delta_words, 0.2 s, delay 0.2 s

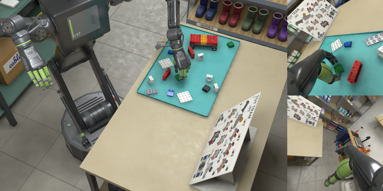R -425 1061 953, 0 100 0, 58 0 -82, 96, tips 15 -12 123, 21 106 124, 4 106 125, -13 107 122, -28 104 102. L 154 1465 1307, 0 100 1, -41 -1 91, 38, tips 15 -20 125, 24 -73 126, 6 -73 125, -10 -40 66, -21 -40 59. Base. Camera 2323, -2 78 62, 100 3 0

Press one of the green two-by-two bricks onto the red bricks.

R right 0 tipaway 0t500500500 L down 11 close 24t500494500i500508500m501505500r500500499l501500499 B500500500
